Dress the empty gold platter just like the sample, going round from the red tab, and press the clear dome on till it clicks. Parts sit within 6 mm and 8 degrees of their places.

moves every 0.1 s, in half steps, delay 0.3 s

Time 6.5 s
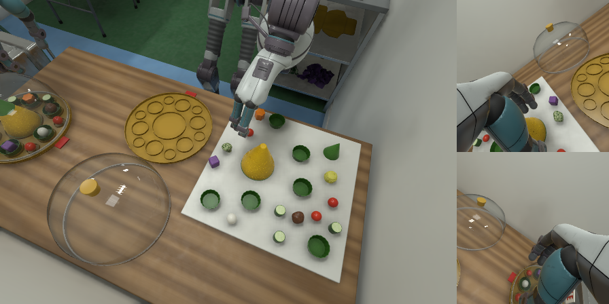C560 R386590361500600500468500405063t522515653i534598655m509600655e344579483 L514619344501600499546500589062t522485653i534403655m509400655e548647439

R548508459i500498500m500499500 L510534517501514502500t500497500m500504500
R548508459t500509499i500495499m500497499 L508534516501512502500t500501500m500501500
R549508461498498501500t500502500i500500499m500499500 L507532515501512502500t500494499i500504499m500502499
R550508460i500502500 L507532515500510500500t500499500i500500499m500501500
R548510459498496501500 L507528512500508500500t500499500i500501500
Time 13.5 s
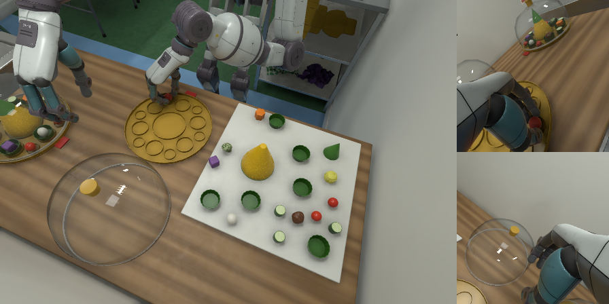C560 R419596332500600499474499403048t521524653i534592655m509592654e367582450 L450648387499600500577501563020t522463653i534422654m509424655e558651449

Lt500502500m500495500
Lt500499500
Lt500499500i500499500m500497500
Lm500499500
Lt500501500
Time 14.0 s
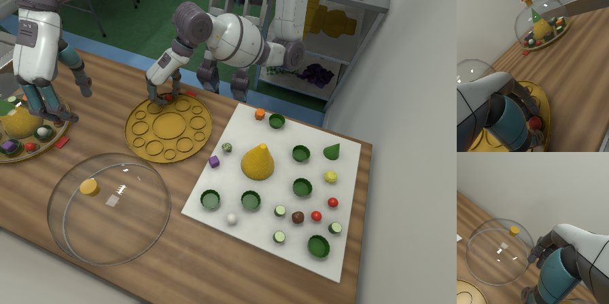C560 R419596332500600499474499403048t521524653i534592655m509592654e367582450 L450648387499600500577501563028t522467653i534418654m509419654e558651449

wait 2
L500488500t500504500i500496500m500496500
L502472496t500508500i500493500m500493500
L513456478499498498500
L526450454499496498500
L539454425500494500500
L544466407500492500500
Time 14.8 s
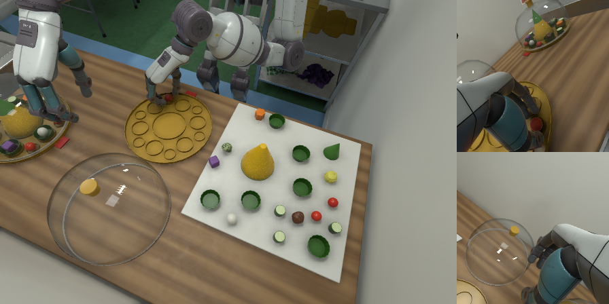C560 R419596332500600499474499403048t521524653i534592655m509592654e367582450 L450646387499600500577501563037t522471653i534413654m509413654e558651448

L546478395500490500500
L544484391500490500500
L544488391500490500500
L543490394500492500500
L546492395498490501500
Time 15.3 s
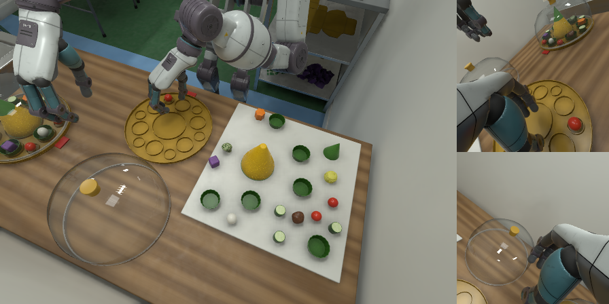C560 R419596332500600499474499403048t521524653i534592655m509592654e367582450 L459636368500600499574501567044t521475653i534410655m509410654e558645436

L551492396498490501500
L558494399498490501500
L565494404497490499500
L574496410497490499500
L578498417500490500500
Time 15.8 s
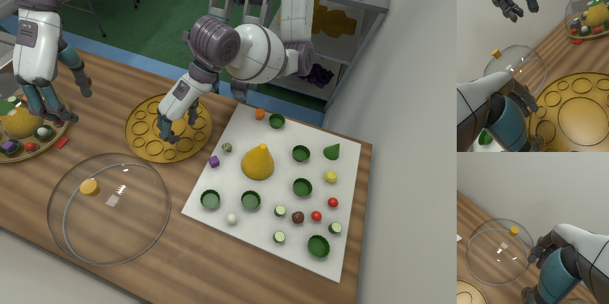C560 R419596332500600499474499403048t521524653i534592655m509592654e367582450 L470634341500600500568500573044t521475653i534410655m509410654e561638425

L587498424500490500500
L593498429497490499500
L598500438497490499500
L602500440498490501500
L602502445500490500500e537484496
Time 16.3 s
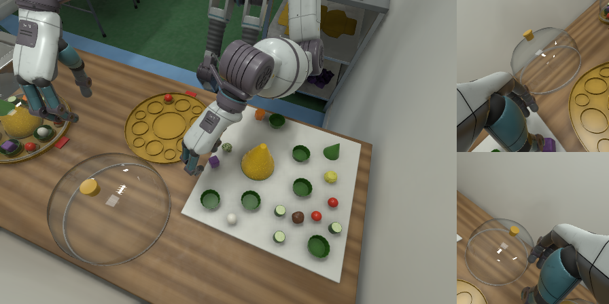C560 R419596332500600499474499403048t521524653i534592655m509592654e367582450 L488633319500600500562500579044t521475653i534410655m509410654e567632418

L603506446500490500500
L603510449499490498500
L601512447499490498500
L594518447497492499500
L579526449498492501500
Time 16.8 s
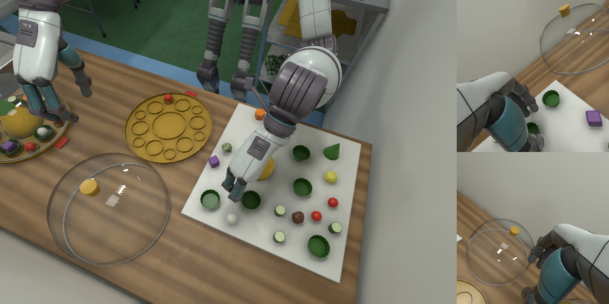C560 R419596332500600499474499403048t521524653i534592655m509592654e367582450 L513633304500600500555500584044t521475653i534410655m509410654e577627416

L553536463
L529538478499496498500
L511526491
hold
L498500501
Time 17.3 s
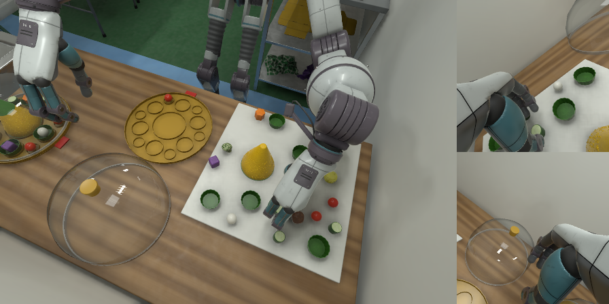C560 R419596332500600499474499403048t521524653i534592655m509592654e367582450 L535639292499600500549501587044t521475653i534410655m509410654e584623414

hold
hold
hold
L500508500t500498500i500502500m500502500
L500518500t500495500i500505500m500505500
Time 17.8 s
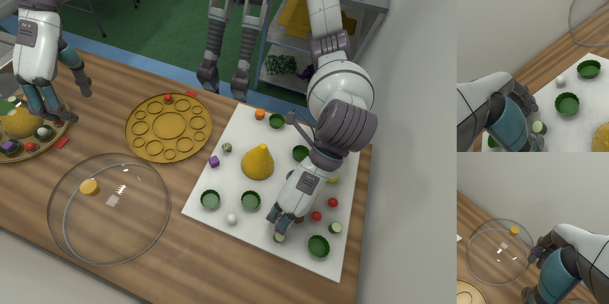C560 R419596333500600499474499403048t521524653i534592655m509592654e367582450 L536642291500600499548500587044t521475653i534410655m509410654e584623415

L500522500m500505500
L500516500t500496500i500505500m500505500
L500508500t500497500i500505500m500505500
L500504500t500497500i500505500m500505500
L500502500t500497500i500505500m500505500
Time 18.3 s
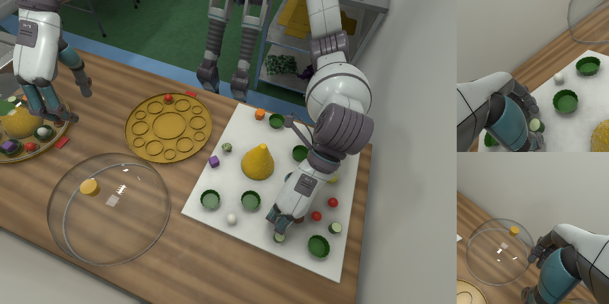C560 R419596332500600499474499403048t521524653i534592655m509592654e367582450 L536645291500600499548500587035t522470653i534415655m509415654e584624415

L500502500t500497500i500505500m500505500
L500502500t500497500i500505500m500505500
Lt499496500i500505500m500505500
Li500505500m500505500
Lt500499500i499501500m500501500
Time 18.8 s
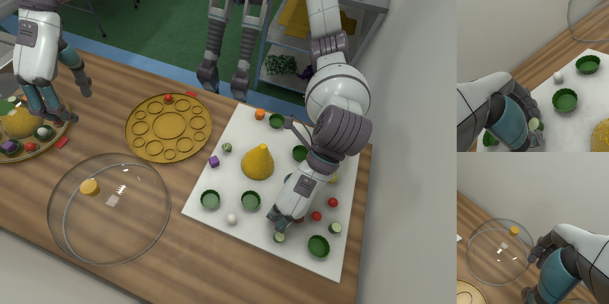C560 R419596332500600499474499403048t521524653i534592655m509592654e367582450 L536646291500600499548501587023t522466653i534423655m509423655e584625416

Lt501495499i499501499m500502499
L500494500t501491498i499503499m499503498
L500482500t501491498i500504499
L486462508t501490498i499506499m500505498
L467446523500502500500i499506498
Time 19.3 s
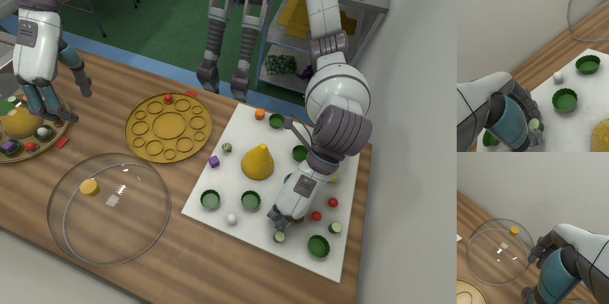C560 R419596332500600499474499403048t521524653i534592655m509592654e367582450 L536646291500600499548500587019t521465653i533425655m509425655e584625416

L441444541m500505498
L422454557500502500500
L409470565501504502500
L408478568e465526512
L405486567502504499500e459526513
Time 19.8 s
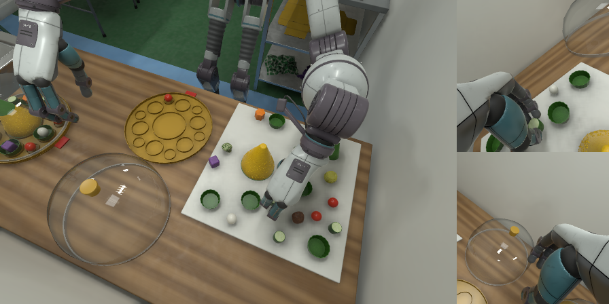C560 R419596332500600499474499403048t521524653i534592655m509592654e368582450 L528636296500600499549501587017t521464653i534426655m509426654e584624415

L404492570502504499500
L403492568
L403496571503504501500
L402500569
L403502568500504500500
